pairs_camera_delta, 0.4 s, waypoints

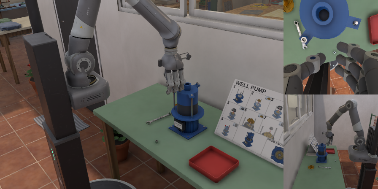R 148 -36 1396, 8 89 45, 31 41 -86, 22, tips 0 -24 176, 30 21 178, 0 22 178, -30 21 178. Camera 891, -8 -89 -45

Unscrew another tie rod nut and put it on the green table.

position x=+97 y=-62 z=+43 rotation rx=+2.0 ry=+23.9 rz=+12.6 grip=-1 thumb thumb_x=+0 thumb_y=+0 thumb_z=+0 index index_x=+0 index_y=+0 index_z=+0 middle middle_x=+0 middle_y=+0 middle_z=+0 ring ring_x=+0 ring_y=+0 ring_z=+0
